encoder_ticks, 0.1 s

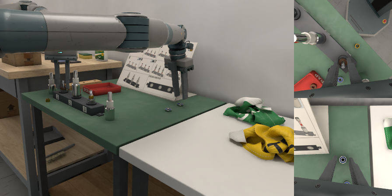R joints 92 26 -93 51 86 -79 -148, 846 -288 49, 20 -2 -98, -11 -99 0, 40. L joints 102 29 -102 122 96 -80 149, 482 86 59, 0 0 -100, -84 54 0, 26. Torso joints 585. Base. Camera 47 -940 323, 65 71 -28, 74 -67 4
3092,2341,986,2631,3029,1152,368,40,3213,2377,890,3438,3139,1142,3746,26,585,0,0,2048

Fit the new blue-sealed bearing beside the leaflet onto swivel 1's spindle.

3075,2343,985,2633,3022,1168,371,40,3232,2378,905,3434,3167,1130,3739,0,585,0,0,2048
